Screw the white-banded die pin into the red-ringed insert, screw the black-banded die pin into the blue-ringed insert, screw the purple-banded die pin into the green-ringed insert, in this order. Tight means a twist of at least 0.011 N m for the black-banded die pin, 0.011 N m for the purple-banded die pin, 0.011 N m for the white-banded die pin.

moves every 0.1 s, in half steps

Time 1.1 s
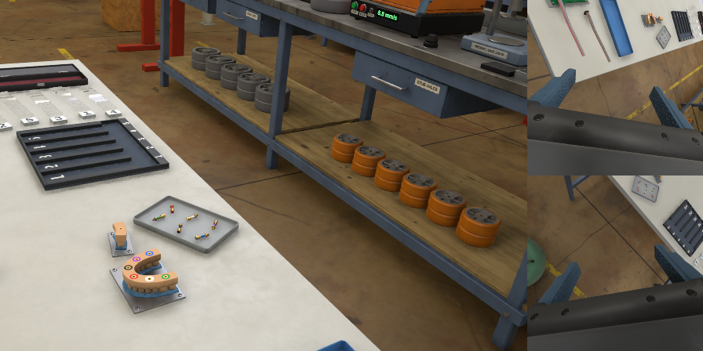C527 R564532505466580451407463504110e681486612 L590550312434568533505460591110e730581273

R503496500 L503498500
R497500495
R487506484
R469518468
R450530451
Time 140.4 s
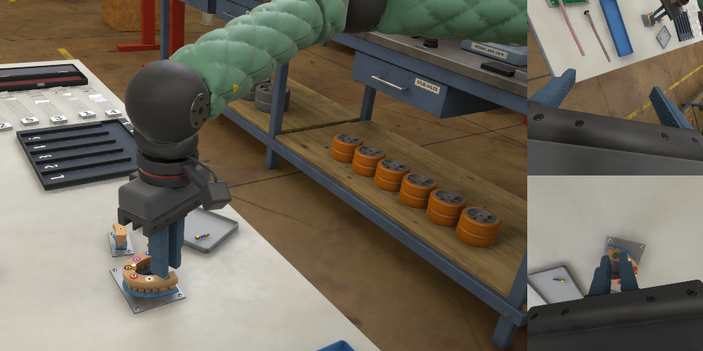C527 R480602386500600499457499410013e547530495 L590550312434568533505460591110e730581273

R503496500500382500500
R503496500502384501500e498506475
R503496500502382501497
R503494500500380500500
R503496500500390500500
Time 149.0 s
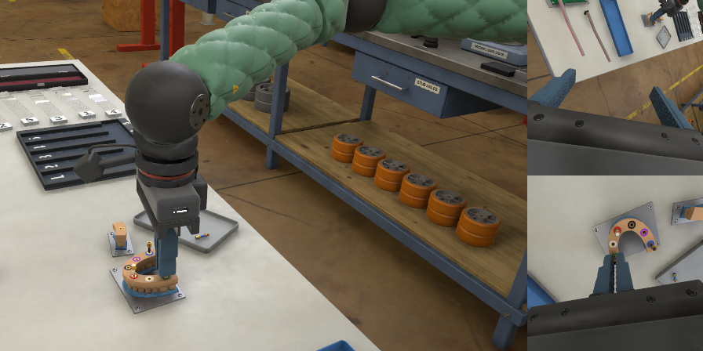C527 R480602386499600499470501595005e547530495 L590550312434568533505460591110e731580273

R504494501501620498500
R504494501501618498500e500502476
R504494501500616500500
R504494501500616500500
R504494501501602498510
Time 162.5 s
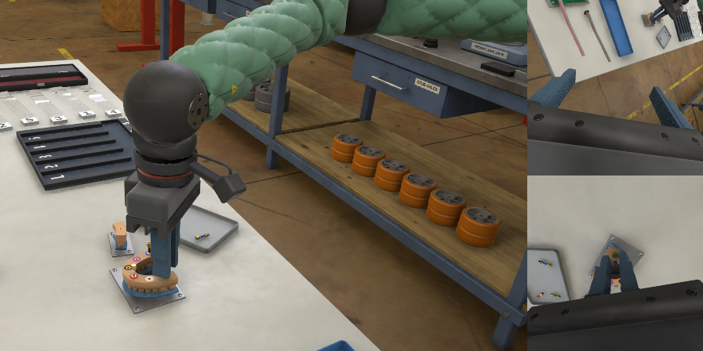C527 R480602386500600500486500401013e547531494 L590550312434568533505460591110e731580273

R503496500499382502497e497506476
R503496500502382501500
R503494500502390501497
R503494500500428500497
hold
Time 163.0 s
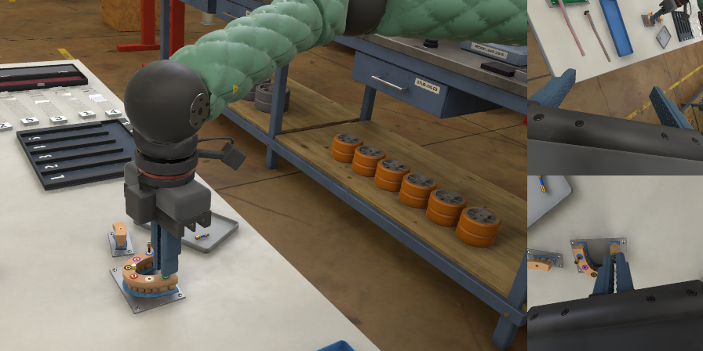C527 R480602386500600500571500429005e547531495 L590550312434568533505460591110e731580273

R504496501500496500497
hold
hold
R504496501500500500506
hold
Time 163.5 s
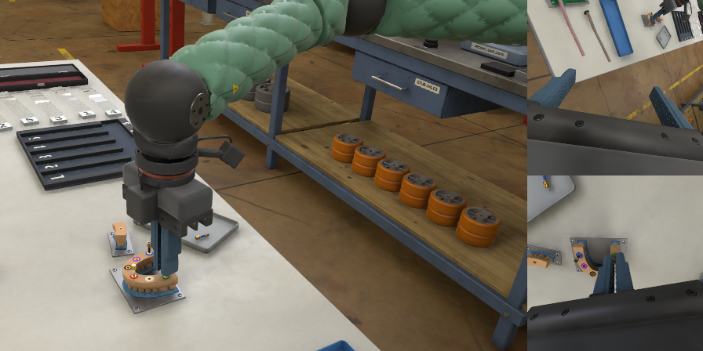C527 R480602386500600499572500431005e547531495 L590550312434568533505460591110e731580273

hold
R503496500500546500500
R503496500500594500500
R504496501501616498500e498504475
R504496501500618500500
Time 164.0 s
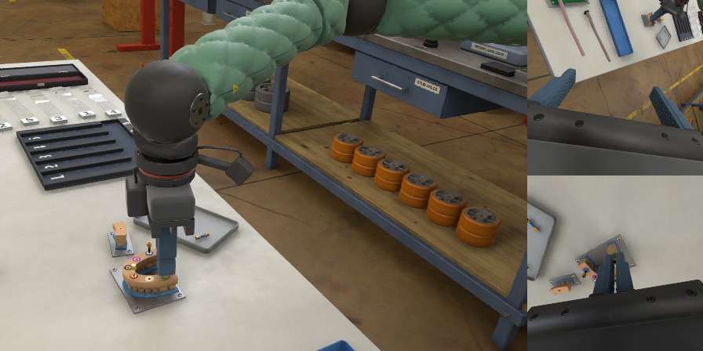C527 R480602386500600500519500402005e547531495 L590550312434568533505460591110e731580273

R503496500500616500500
R502496501500618500500
R504496501500618500500e498502477
R504496501500618500500
R503496500500618500500
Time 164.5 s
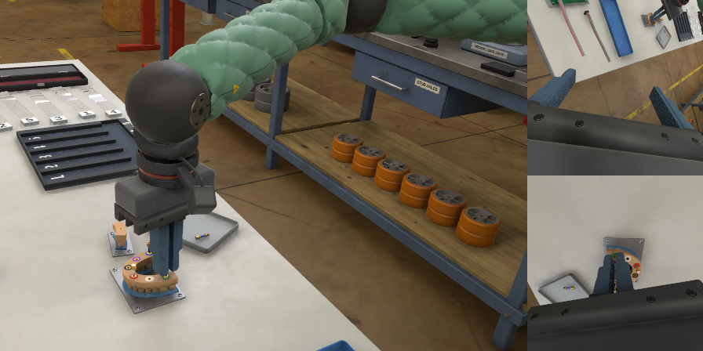C527 R480602386500600500424499435005e547530495 L590550312434568533505460591110e731580273

R503496500500616500500
R503496500500618500500
R503496500500618500500e500502479
R504496501500618500500
R504496501500618500500
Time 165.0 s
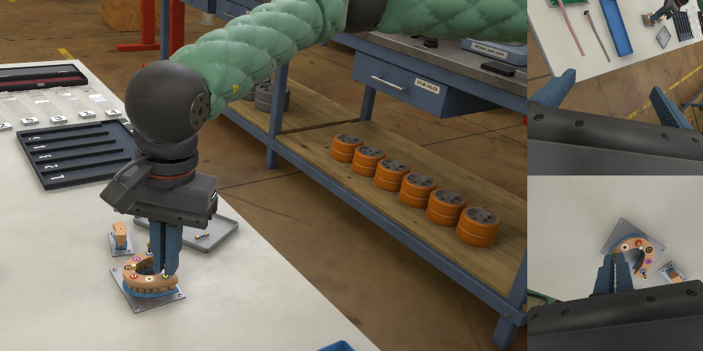C527 R480602386500600500405500532005e547530494 L590550312434568533505460591110e731580273

R502496501500618500500
R502496501500618500500
R503496500500620500500e500504479
R503496500500618500500
R503496500500618500500
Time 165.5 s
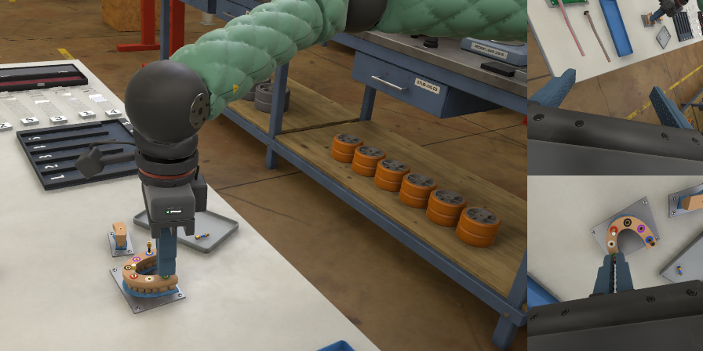C527 R480602386500600499482501598005e547530495 L590550312434568533505460591110e731580273

R503496500500616500500
R504496501500616500500e497506476
R503496503500618500500
R502496501501618498500
R503496500501600498510
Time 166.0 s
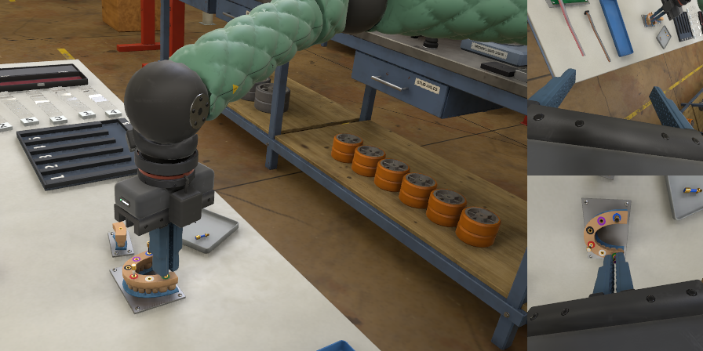C527 R480602386500600500575500566005e547530495 L590550312434568533505460591110e730581273

R503496500500526500508e498504475
R504496501499438502500
R504494501500394500500
R503498500500382500500
R501496498500380500500
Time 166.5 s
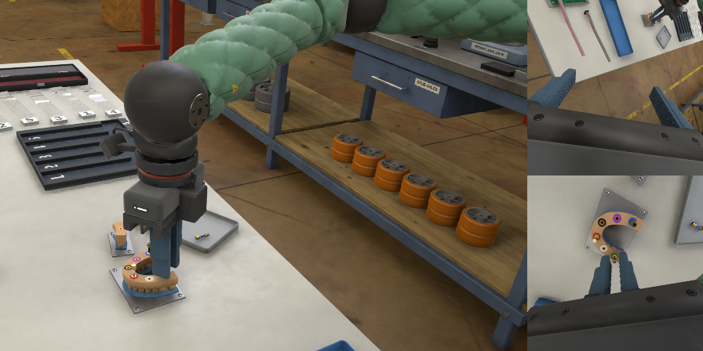C527 R480602386500600500523500597013e547530494 L590550312434568533505460591110e731580273

R503496500499380502500e497506476
R503494500499384502500
R503494500499384502500
R503496500502382501500
R503496500502380501500
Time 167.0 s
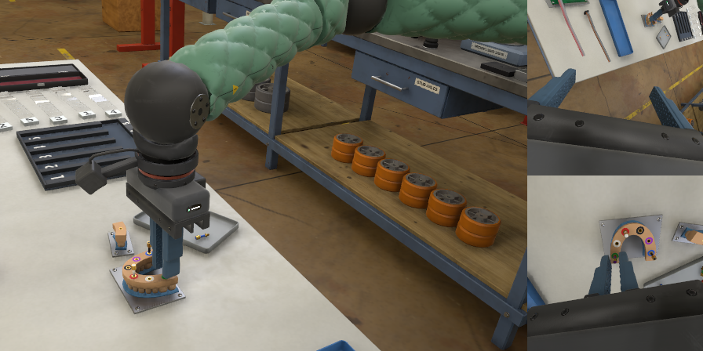C527 R480602386500600500428500569013e547530494 L590550312434568533505460591110e731580273

R503496500500380500500e500502479
R503496503500382500500
R502494501500384500500
R503496500500384500500
R503496500500384500500
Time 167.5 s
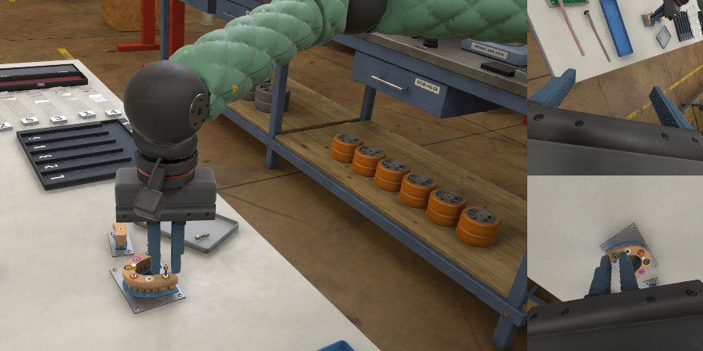C527 R480602386500600500404500473013e547530494 L590550312434568533505460591110e731580273

R503496500500384500500
R503496500500380500500
R503496500499382502500e499504480
R503496500499382502500
R502494501500382500500
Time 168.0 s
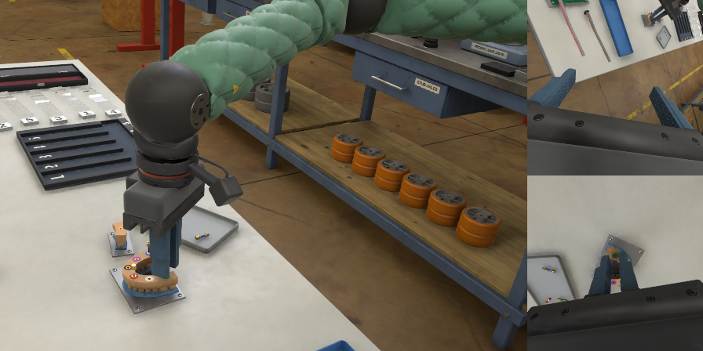C527 R480602386499600499476499403013e547530495 L590550312434568533505460591110e731580273

R504496501500382500500
R503496500500384500497
R503496500502384501497e498508475
R503496500502390501500
R503496500500430500497
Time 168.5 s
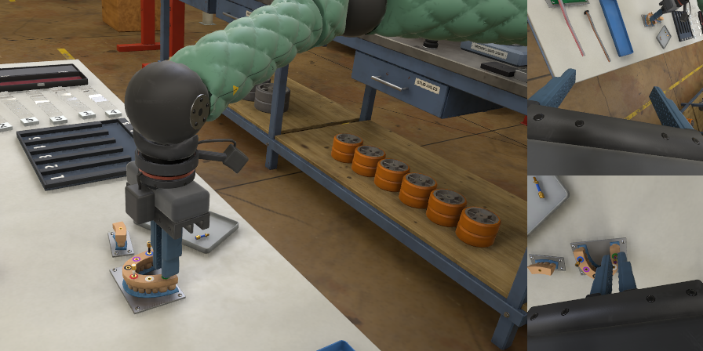C527 R480602386500600500568500427005e547531495 L590550312434568533505460591110e731580273

R503496500500472500500
R503496500500494500497
hold
hold
R503496500500500500506
hold
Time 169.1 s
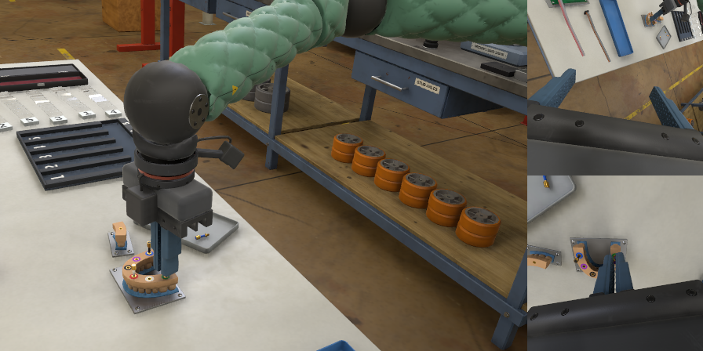C527 R480602386500600500573500431004e547531494 L590550312434568533505460591110e731580273

hold
R503496500500548500500
R503496500500594500500e498504477
R503496500500618500500
R502496501500614500500
